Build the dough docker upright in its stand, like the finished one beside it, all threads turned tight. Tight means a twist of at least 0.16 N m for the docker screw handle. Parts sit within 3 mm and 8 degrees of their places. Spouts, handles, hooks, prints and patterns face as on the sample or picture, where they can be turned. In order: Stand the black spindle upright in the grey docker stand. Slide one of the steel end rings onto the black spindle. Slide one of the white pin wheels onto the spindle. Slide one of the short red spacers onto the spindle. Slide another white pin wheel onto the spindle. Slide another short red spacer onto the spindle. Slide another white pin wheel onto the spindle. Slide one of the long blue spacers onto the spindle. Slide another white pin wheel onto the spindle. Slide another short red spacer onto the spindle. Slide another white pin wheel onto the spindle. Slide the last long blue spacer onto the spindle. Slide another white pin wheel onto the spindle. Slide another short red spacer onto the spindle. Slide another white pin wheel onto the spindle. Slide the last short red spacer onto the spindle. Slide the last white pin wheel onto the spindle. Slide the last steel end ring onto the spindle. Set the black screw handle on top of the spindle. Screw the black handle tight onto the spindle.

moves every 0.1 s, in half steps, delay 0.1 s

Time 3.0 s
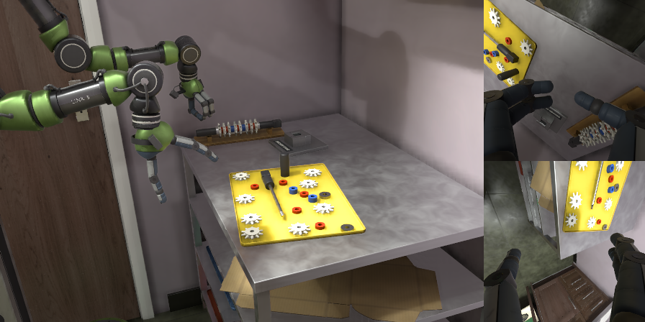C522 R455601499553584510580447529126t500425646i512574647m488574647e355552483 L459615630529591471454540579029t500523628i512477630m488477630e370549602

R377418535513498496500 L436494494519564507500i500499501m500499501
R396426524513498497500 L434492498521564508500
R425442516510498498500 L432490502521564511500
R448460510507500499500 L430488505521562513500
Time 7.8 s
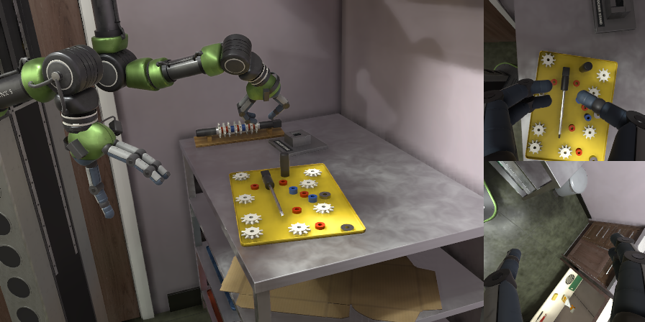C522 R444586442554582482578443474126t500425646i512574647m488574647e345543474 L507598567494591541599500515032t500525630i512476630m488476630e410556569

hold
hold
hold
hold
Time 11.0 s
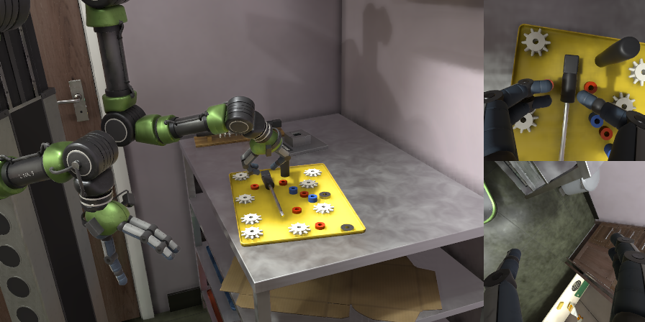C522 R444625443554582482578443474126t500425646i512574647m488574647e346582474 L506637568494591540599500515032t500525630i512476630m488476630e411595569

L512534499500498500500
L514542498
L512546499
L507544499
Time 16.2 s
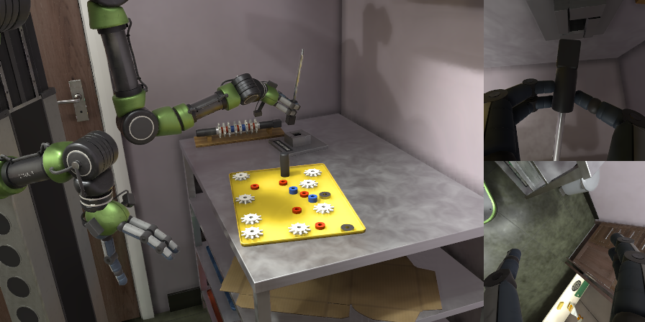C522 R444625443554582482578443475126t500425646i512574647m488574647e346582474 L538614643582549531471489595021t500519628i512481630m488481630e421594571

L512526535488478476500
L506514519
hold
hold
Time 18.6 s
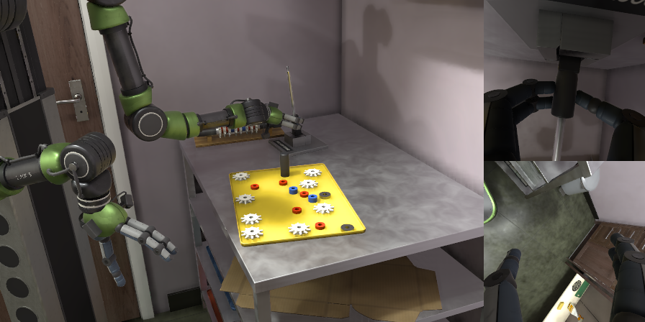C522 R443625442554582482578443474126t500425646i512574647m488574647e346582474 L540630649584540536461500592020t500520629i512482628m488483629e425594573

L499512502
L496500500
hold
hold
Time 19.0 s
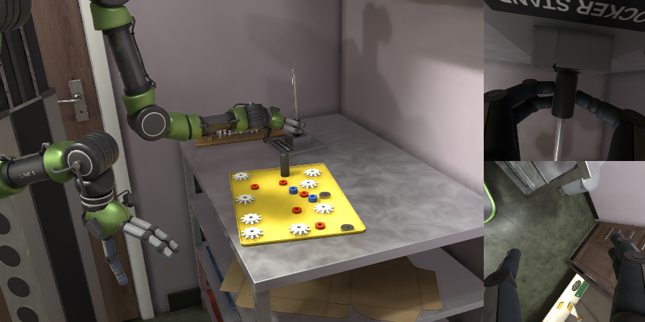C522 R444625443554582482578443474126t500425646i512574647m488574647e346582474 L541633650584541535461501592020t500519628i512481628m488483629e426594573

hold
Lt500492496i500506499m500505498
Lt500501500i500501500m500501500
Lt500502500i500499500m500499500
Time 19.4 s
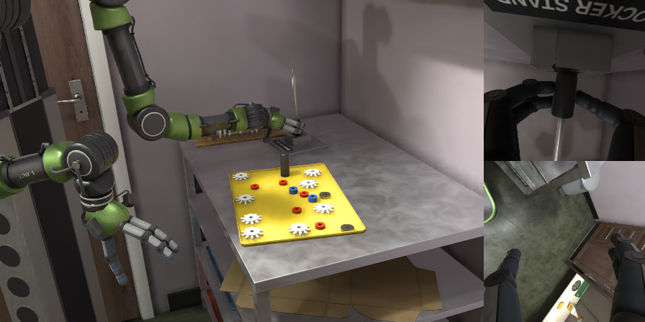C522 R444625443554582482578443475126t500425646i512574647m488574647e346582474 L541633650584541535461501592021t500520629i512481628m488482630e426594573

Lt500502500i500497500m500497500
Lt500503499i500496500m500496499
Lt500505500i500493501m500492500
Lt500506500
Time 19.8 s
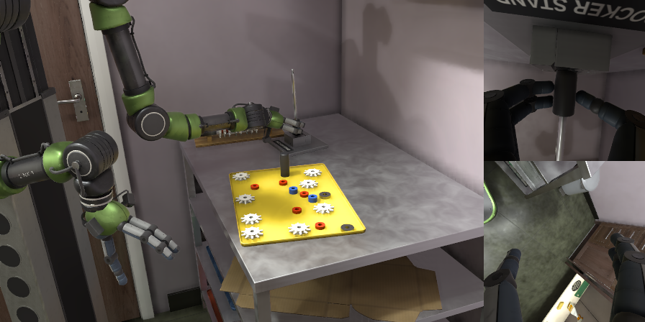C522 R444625443554582482578443475126t500425646i512574647m488574647e346582474 L541633650584540536461501592027t500523629i512478628m488479630e426594573

Lt500504501i500496502m500495501
hold
Li500499501
L493496496
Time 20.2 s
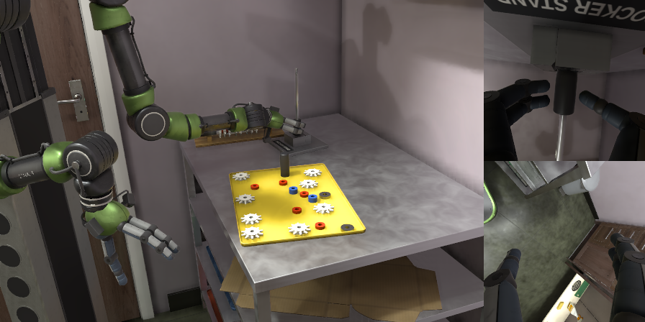C522 R444625443554582482578443475126t500425646i512574647m488574647e346582474 L541633650584540536461501592038t500528630i512473630m488474630e426594573

L484488492m500499500
L467478486
L446464477
L439460474t500501500i500498500m500498500
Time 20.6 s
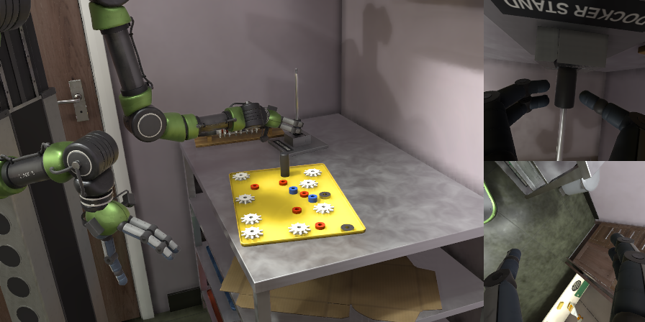C522 R444625443554582482578443475126t500425646i512574647m488574647e346582474 L537631648584541536461501592038t500528630i512473630m488473630e422594571

L445462477
L468470479496500496500
L494478481489498490500t500501500
L523480476479496480500
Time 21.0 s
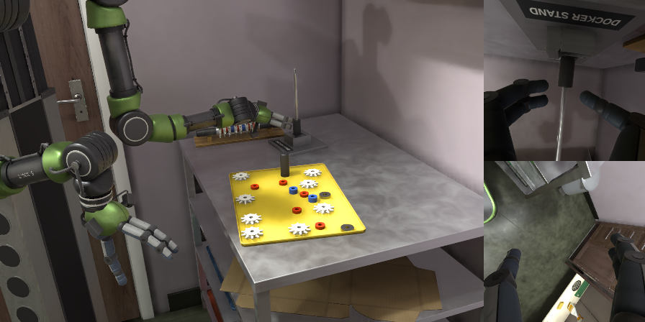C522 R443625443554582482578443474126t500425646i512574647m488574647e346582474 L530626645585540535461502592040t500529630i512472630m488471630e415595568

L546478467468494470500
L561476459458494463500
L566478453453492461500
L568480449448492461500
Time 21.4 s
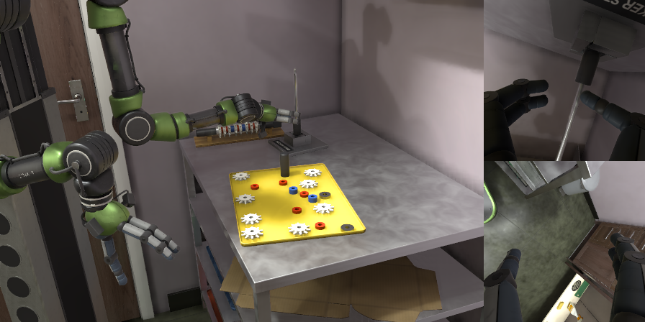C522 R444625443554582482578443475126t500425646i512574647m488574647e346582474 L537622639589532532460525588041t500530630i512471630m488471630e417595568

L568482449447490462500
L565488450445488463500
L565490447445486463500
L560494447443486467500
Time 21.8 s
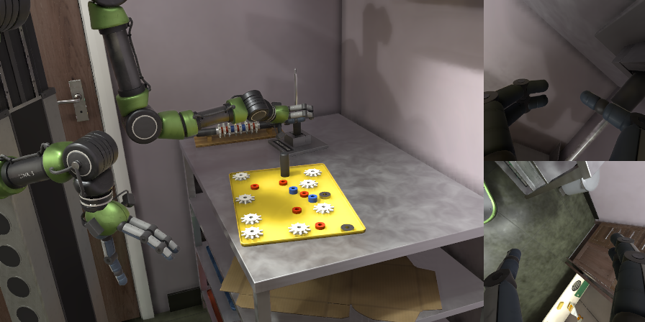C522 R444625443554582482578443475126t500425646i512574647m488574647e346582474 L550619630593520530464561571041t500530630i512471630m488471630e423594571

L559496445442486469500
L557500444442484473500
L554504442441484475500
L550506440440482477500
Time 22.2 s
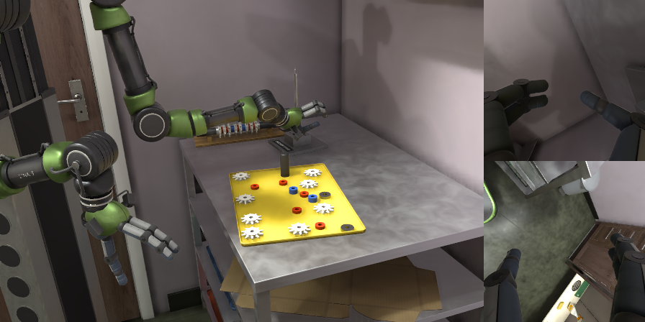C522 R444625443554582482578443474126t500425646i512574647m488574647e346582474 L559619622593514533472585544041t500530630i512471630m488471630e430593572

L549510438439482478500
L546514436439480483500
L543516432437478486500
L539520428438478489500
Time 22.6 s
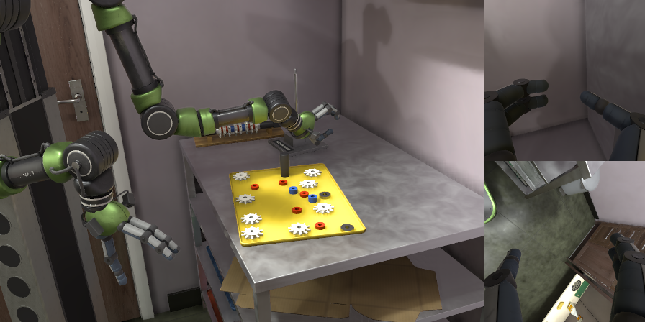C522 R444625443554582482578443475126t500425646i512574647m488574647e346582474 L567622612591516539479597510041t500530630i512471630m488471630e436592572

L536522424437478491500
L533526420437478495500
L530528414438476498500
L525530410438476503500
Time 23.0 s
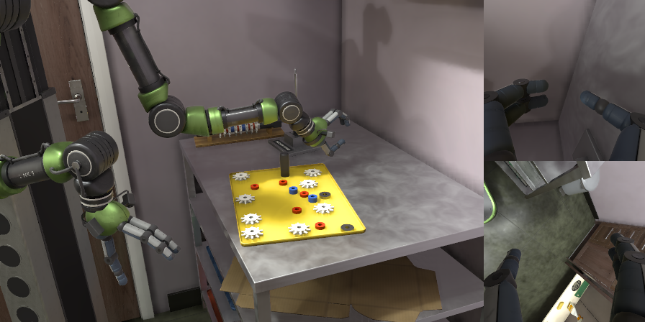C522 R444625443554582482578443474126t500425646i512574647m488574647e346582474 L573625601587525543483596478041t500530630i512471630m488471630e441591571

L521532405436476506500
L516532401437476509500
L510534395438474511500
L507532389440474517500
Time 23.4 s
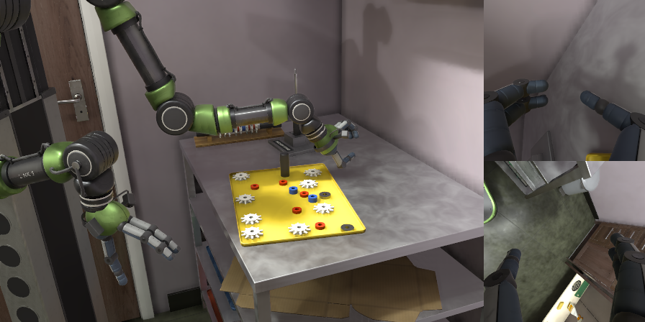C522 R444625443554582482578443474126t500425646i512574647m488574647e346582474 L576632584579545543487580441041t500530630i512471630m488471630e449588568

L500534384441474520500
L494530378444476523500
L488532373444476528500
L481528369444476530500
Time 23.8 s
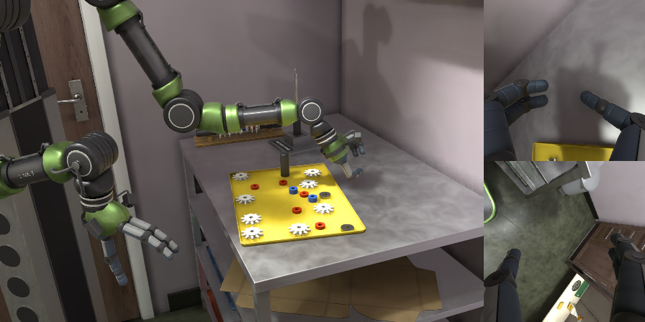C522 R444625443554582482578443474126t500425646i512574647m488574647e346582474 L576638564566566536489555417041t500530630i512471630m488471630e455586565

L475524367445476533500
L468520363449478535500
L464516363450478537500
L457512362453480539500
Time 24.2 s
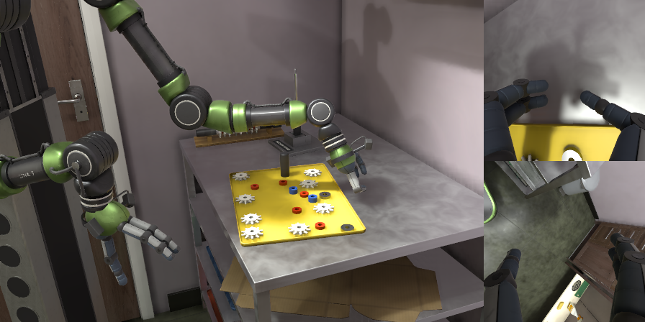C522 R444625443554582482578443474126t500425646i512574647m488574647e346582474 L572642545550583523493531405041t500530630i512471630m488471630e459583562

L452506364454480542500
L448502364458482544500
L442500366460484545500
L442496375464486545500
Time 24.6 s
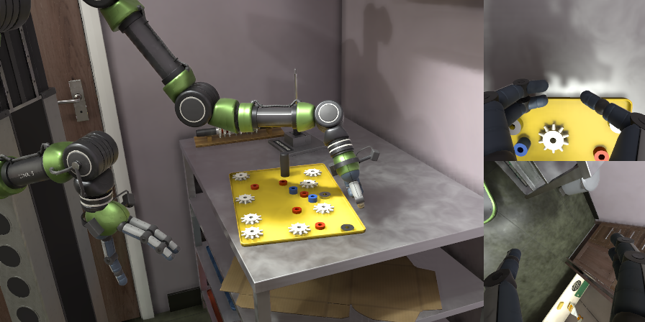C522 R444625443554582482578443474126t500425646i512574647m488574647e345582474 L564644523528596505500505400041t500530630i512471630m488471630e464580557

L443494386468488542500
L453492407474490534500
L463494432482494527500
L476496459487496516500
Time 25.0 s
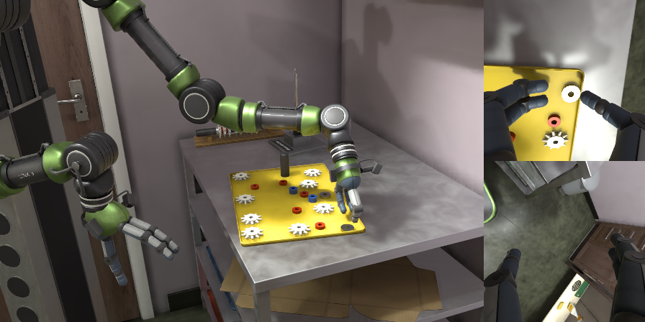C522 R444625443554582482578443474126t500425646i512574647m488574647e345582474 L555643503505599489508488401041t500530630i512471630m488471630e469576551

L486498479
hold
hold
L497498501500500500500
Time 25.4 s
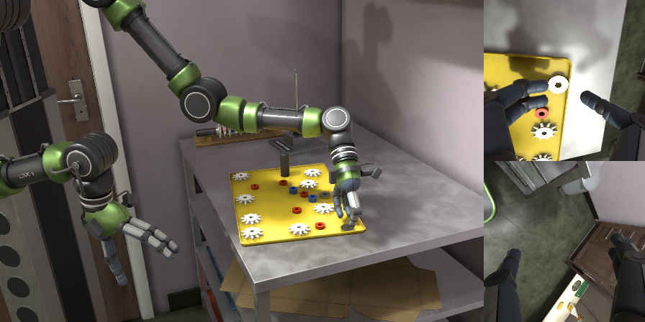C522 R444625443554582482578443474126t500425646i512574647m488574647e345582474 L553643500501599486510486401041t500530630i512471630m488471630e469576551

hold
Lt500498500i500502500m500503500
L497500505504494500500t500496498
L495502511508488502500t500498500
L493504519514478503500t500495498i500503499m500503499
L490506524518470505500t500500501i500501500m500500501
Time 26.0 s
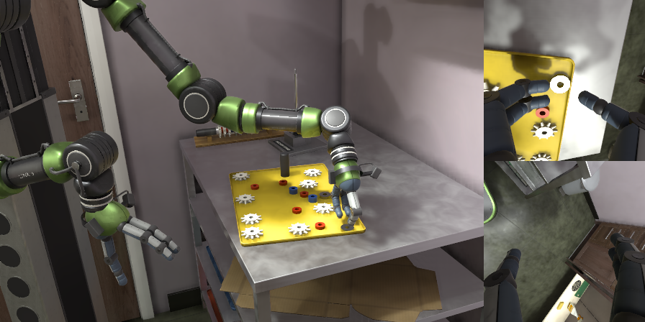C522 R444625443554582482578443474126t500425646i512574647m488574647e345582474 L553644501501599489513489402036t500527629i512473630m488474630e469576551

L488508528522466505500
L488510528524464505500t500502501m500499500
L487512525521468504500
L489514521516474504500
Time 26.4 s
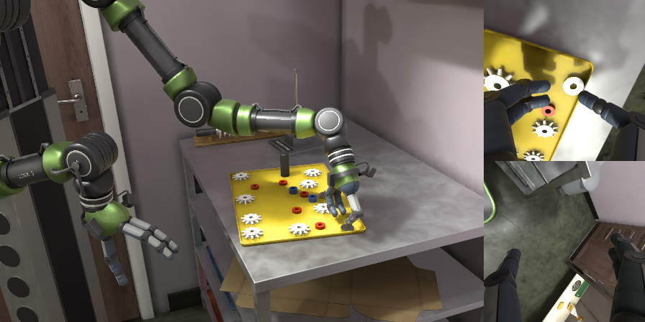C522 R444625443554582482578443474126t500425646i512574647m488574647e345582474 L551646506499600502534502406036t500527629i512474630m488474630e465579550

L493516514510484503500
L496516507
L497512505
L498508508
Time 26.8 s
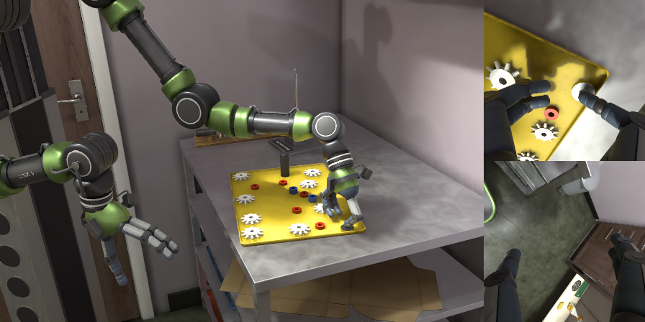C522 R444625443554582482578443474126t500425646i512574647m488574647e345582474 L550648508497600506540507409036t500527629i512474630m488474630e464579550

L495502515
L494502521
L492500525
L492500525
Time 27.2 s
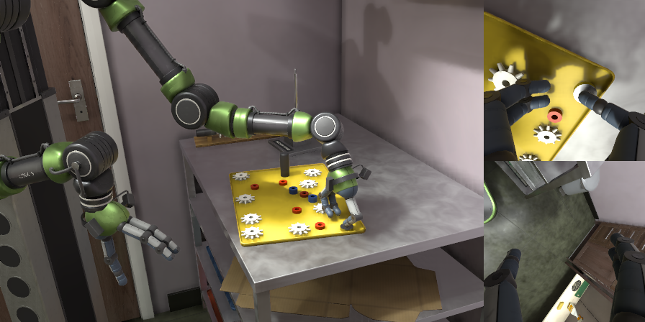C522 R444625443554582482578443474126t500425646i512574647m488574647e345582474 L550648510497600506540507409036t500527629i512474630m488474630e464579551

L493500523
L494500517t500500501
L496492512
L497484505
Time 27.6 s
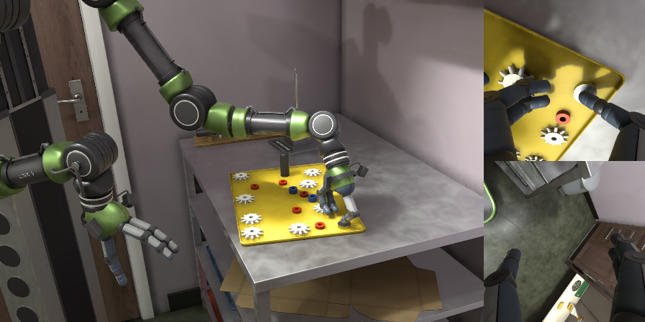C522 R444625443554582482578443474126t500425646i512574647m488574647e346582474 L549648514497600506540507409036t500527630i512474630m488474630e462581553

L503478495495494497500
L505478485488486492500
L508480475479476487500
L511484470476472486500
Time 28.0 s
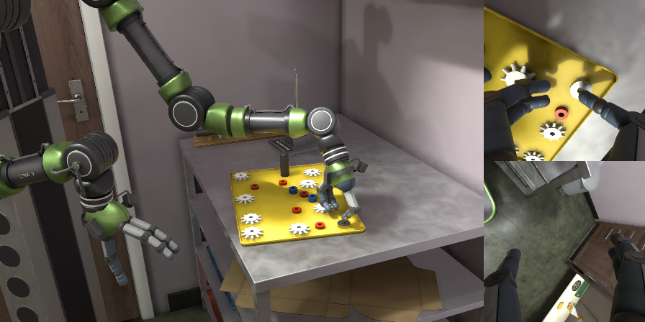C522 R444625443554582482578443474126t500425646i512574647m488574647e346582474 L550646513499600502544503410036t500527630i512474630m488474630e461582553

L510486471476472486500t500500499
L508490475479478489500
L505492485486486493500
hold
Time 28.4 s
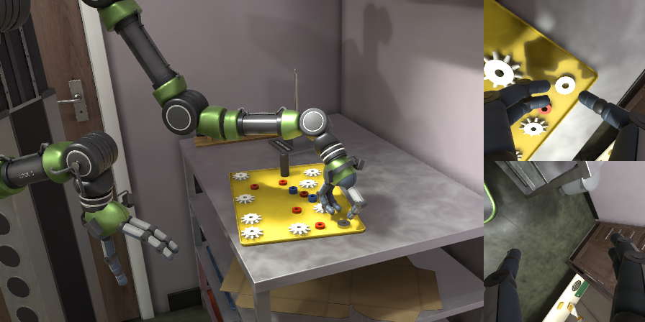C522 R444625443554582482578443474126t500425646i512574647m488574647e346582474 L552644507507599490557487418036t500527629i512474630m488474630e456584554

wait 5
L497500501
hold
hold
L497510501
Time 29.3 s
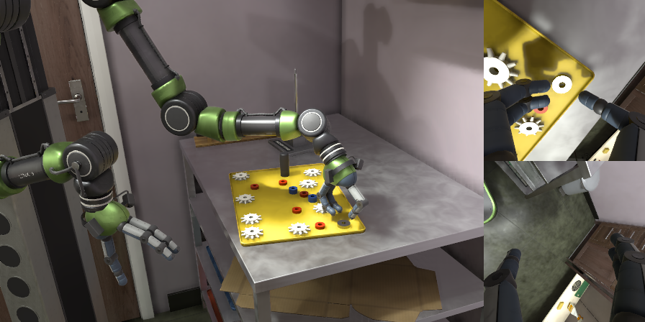C522 R444625443554582482578443474126t500425646i512574647m488574647e346582474 L552644507508599488557486419036t500527629i512474630m488474630e455585554

L499518502
L500526500
L500526500
L498524499
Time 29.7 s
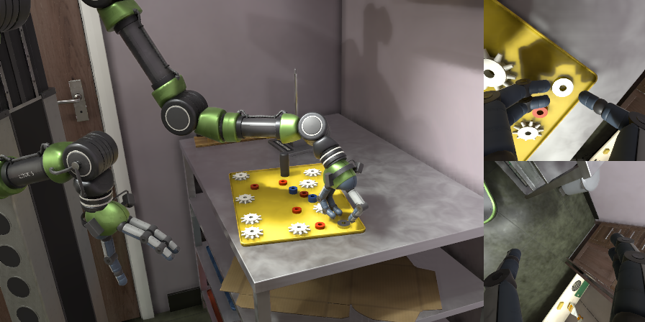C522 R444625443554582482578443474126t500425646i512574647m488574647e346582474 L552647507508599488557486419036t500527629i512474630m488474630e456584554

L497520501
L497514501
hold
hold
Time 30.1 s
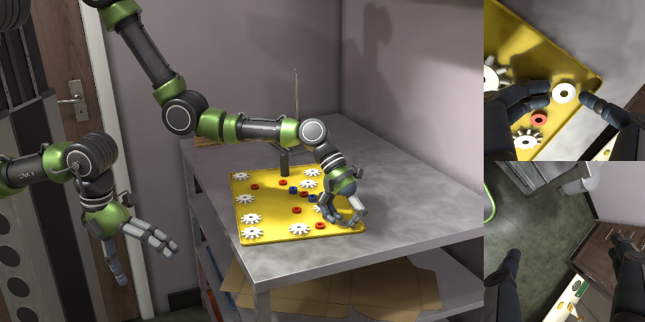C522 R444625443554582482578443474126t500425646i512574647m488574647e346582474 L552650507508599488557486419036t500527629i512474630m488474630e456584554

Lt500496501i500504501m500504501
Lt500488501i500511501m500511501
Li500511501m500511501
Lt500498499i500501500m500501500
Lt500498497i500502498m500501498
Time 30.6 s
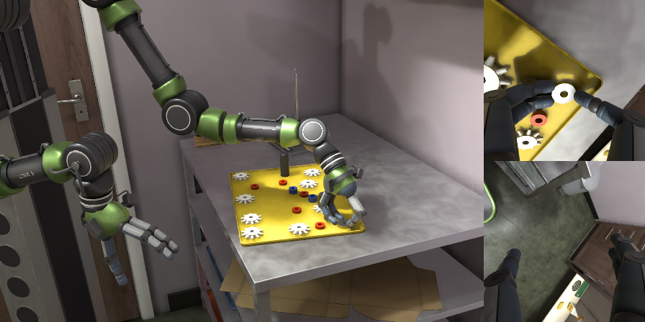C522 R444625443554582482578443474126t500425646i512574647m488574647e346582474 L552650507508599488557486419021t500520631i512481631m488481631e456584554

hold
Lt500495498i500504499m500504499
hold
hold
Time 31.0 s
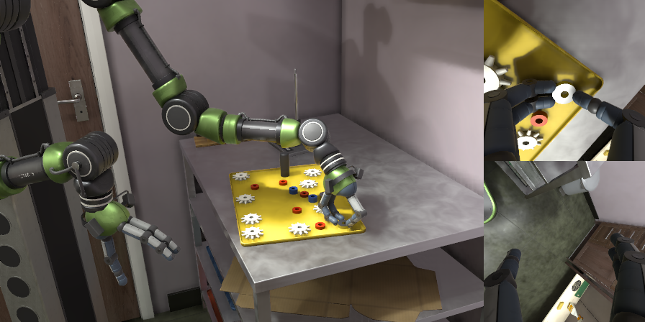C522 R444625443554582482578443474126t500425646i512574647m488574647e346582474 L552650507508599488557486419020t500518628i512481630m488481630e456584554

Lt500497499i500504499
Lt500496499m500504499
Lt500495498i500505498
Lm500505498
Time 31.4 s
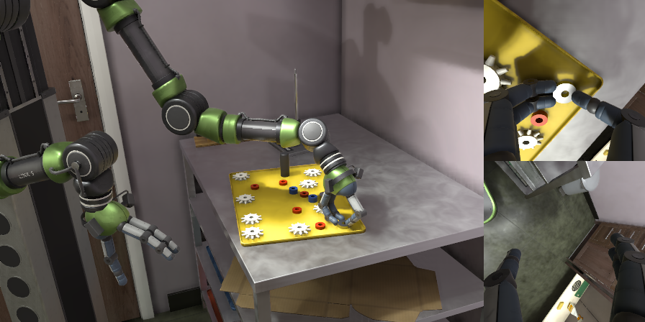C522 R444625443554582482578443474126t500425646i512574647m488574647e346582474 L552650507508599488557486419019t500518628i512481631m488482631e456584554

hold
L497498501t500494498i500506498
L497492501
L497484501t500493497i500507497m500506497
L499470506500498500500
L499458515500494500500
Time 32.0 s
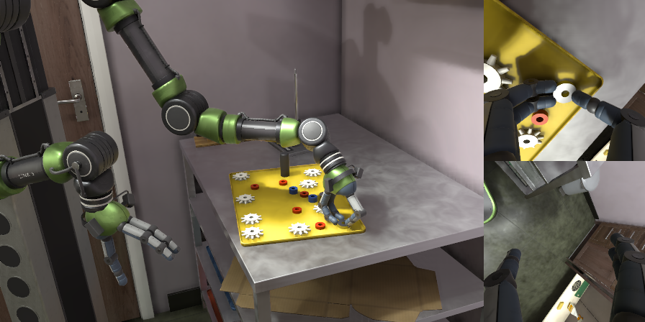C522 R444625443554582482578443474126t500425646i512574647m488574647e346582474 L552649507508599488557486419019t500518629i512482631m488482631e456584554

L495442536500488500500
L493424559500482500500
L490410582500478500500
L488406599500476500500
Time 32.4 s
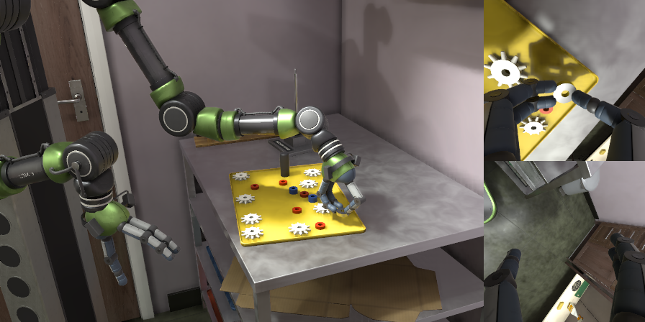C522 R444625443554582482578443474126t500425646i512574647m488574647e345582474 L551639513509599489563486423019t500518629i512482631m488482630e452587557

L487408610502476501500
L486412616502474501500
L486416621502474501500
L485418622500474500500
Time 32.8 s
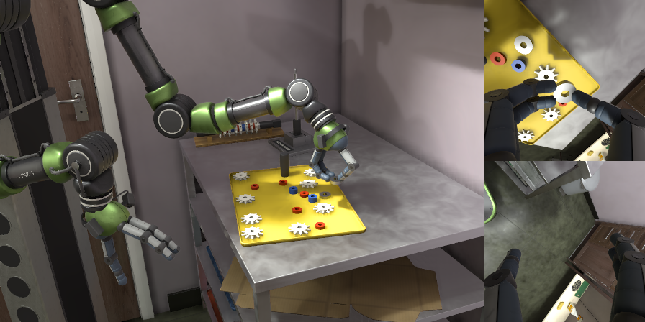C522 R444625443554582482578443474126t500425646i512574647m488574647e346582474 L550625531510599490573486433019t500518629i512482631m488482630e447589563

L484422626500474500500t500492496
L485424627500474500500
L484426629502474501500
L484430629502474501500
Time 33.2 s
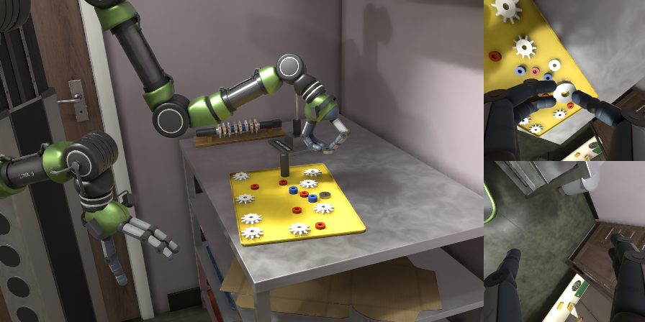C522 R444625443554582482578443474126t500425646i512574647m488574647e346582474 L548612551512599491582485444019t500518629i512482631m488482630e446590568

L484432629502474501500
L486432630502474501500
L485432631502474501500
L484434633502474501500
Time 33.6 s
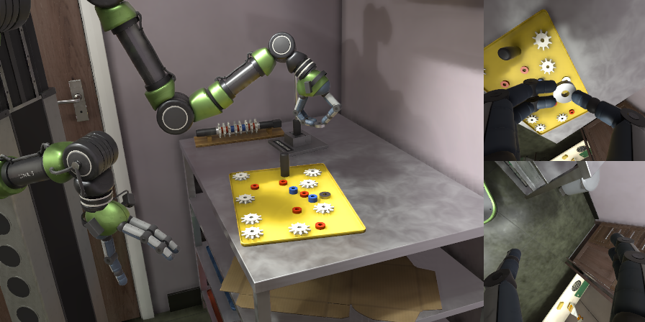C522 R444625443554582482578443474126t500425646i512574647m488574647e346582474 L546601572513599494589486456019t500518629i512482631m488482630e448589573

L484438633500474500500
L484438633500474500500
L484440633500474500500
L484442635502474501500
